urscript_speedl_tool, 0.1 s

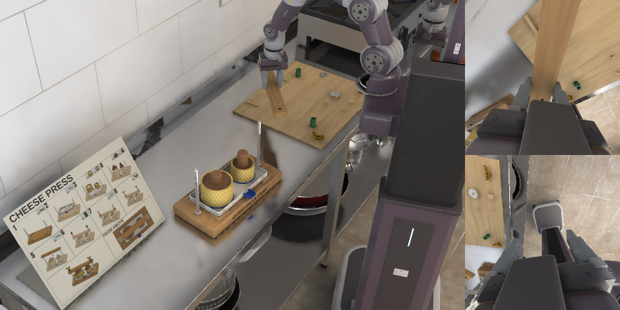R 656 1061 1773, 0 100 0, 96 0 -27, 94. L 145 1191 1822, -1 100 1, 99 0 13, 44. Base. Camera 1361, 0 64 77, 100 0 0

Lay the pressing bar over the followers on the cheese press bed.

speedl(in_tool([0.000, 0.000, 0.000, 0.00, 0.00, 0.00]), a=5) # right
rq_move(0) # right
speedl(in_tool([-0.227, -0.043, -0.107, 0.02, 0.05, -0.92]), a=5) # left
rq_move(164) # left
set_base([0.000, 0.000, 0.00])
